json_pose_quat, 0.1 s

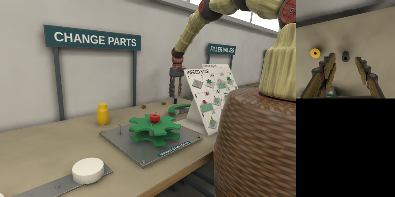R 517 -642 890, 0 1 -100, -56 -83 0, 49. Base. Camera 182 525 1140, 41 -88 -23, -90 -43 2
{"arm": {"position": [0.517, -0.642, 0.890], "rotation": [0.002, -0.956, 0.292, 0.003], "gripper": 0.049}, "base": [0.000, 0.000, 0.000]}

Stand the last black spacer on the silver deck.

{"arm": {"position": [0.517, -0.642, 0.886], "rotation": [0.003, -0.956, 0.293, 0.003]}}
